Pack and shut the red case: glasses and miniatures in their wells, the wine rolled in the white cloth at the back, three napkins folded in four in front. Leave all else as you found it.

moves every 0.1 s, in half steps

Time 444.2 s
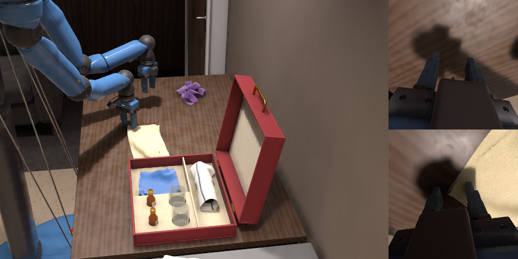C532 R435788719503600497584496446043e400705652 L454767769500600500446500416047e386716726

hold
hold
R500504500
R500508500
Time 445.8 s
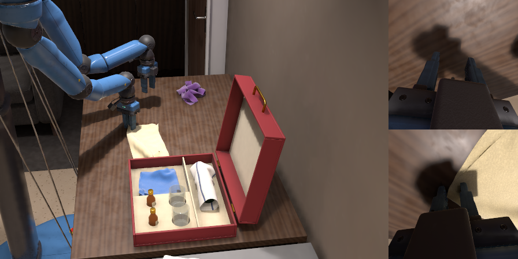C532 R436789719503600497584496446025e401704653 L453767769500600500446500416047e386716726

R502508495500500500496
R504508494
R502508495500500500495
R502508495
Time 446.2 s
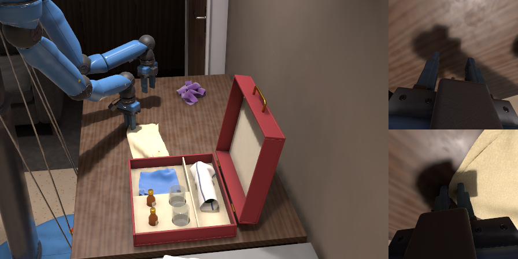C532 R437789718504600498584495446016e401704652 L453767769500600500446500416047e386716726

R502508495499500503496
hold
R502508495500500500496
hold
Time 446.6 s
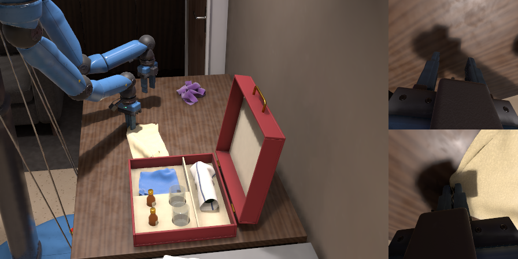C532 R438789718504600498584496446008e402704652 L453767769500600500446500416047e386716726

R500508496498500501497
R502508495
R502508493
R502508493
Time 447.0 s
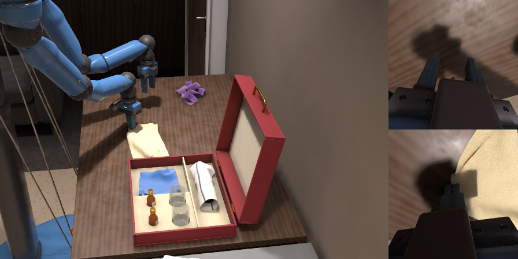C532 R438789718504600498584495446002e402704652 L453767769500600500446500416047e386716726

R502508493
hold
hold
hold
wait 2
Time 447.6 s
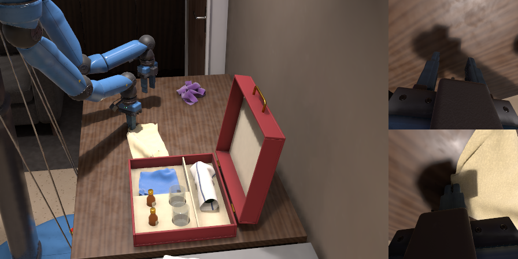C532 R438789717504600498584496446002e402704652 L453767769500600500446500416047e386716726

R500508496506500498500 L504502494
R500506496512500493500 L508502486
R500504496519500488500 L508504477498500501500
R501504497525500486500 L511504472
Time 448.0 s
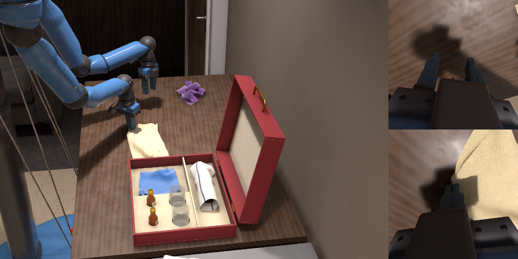C532 R439789717509599507584496445002e399709645 L455767766500600499446500416047e386717726

R499502498528500485500 L511504472498500501500
R500500500530498484500 L511504472
R500498500528498485500 L511506472499500503500
R500496500528500485500 L511506472
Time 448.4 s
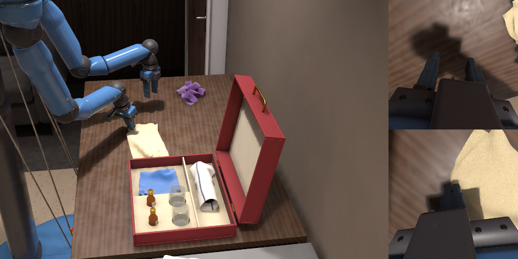C532 R439788717521593530584499445002e392716632 L457769759499600499446498416047e387717724

R501496502528500485500 L512506470498500501500
R501494502528500485500 L510506466
R498494501518500491500 L509510458498500501500
R497496499507500495500 L509514451
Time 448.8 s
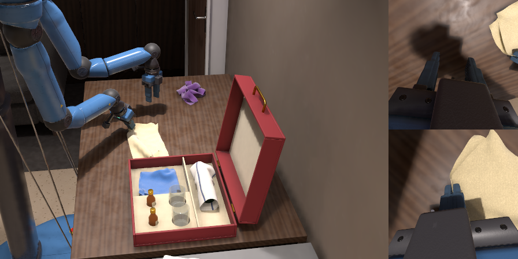C532 R439787718528585544584500445002e387719622 L460771751498600498446497416047e387717722

L511516444
L510518443
L509518441
L511518440
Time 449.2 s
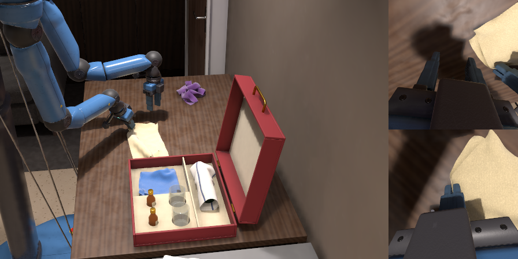C532 R439787718529585544584500445002e387720622 L462774739498600498446497416047e386718718

L511516440
L508516443
L506514455
L505510468
